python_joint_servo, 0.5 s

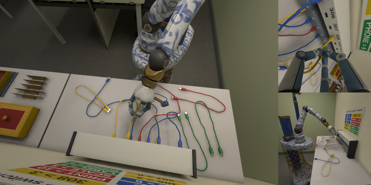R joints -97 33 -76 123 59 11 14, 531 215 1024, 71 3 -71, 60 -56 57, 4, tips 0 -14 145, 1 1 143, -13 8 145. Torso joints 527. Base. Camera 629 330 1566, -32 -28 -90, -56 83 -5
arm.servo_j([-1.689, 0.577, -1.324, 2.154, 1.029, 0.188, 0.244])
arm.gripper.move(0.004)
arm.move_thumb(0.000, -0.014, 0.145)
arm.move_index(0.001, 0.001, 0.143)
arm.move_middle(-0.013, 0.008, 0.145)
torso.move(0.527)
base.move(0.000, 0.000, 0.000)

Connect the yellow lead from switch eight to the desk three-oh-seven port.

arm.servo_j([-0.900, 0.337, -0.357, 2.227, 0.540, -0.356, 0.657])
arm.gripper.move(0.000)
arm.move_thumb(0.000, -0.002, 0.139)
arm.move_index(-0.013, -0.007, 0.133)
arm.move_middle(0.004, -0.002, 0.135)
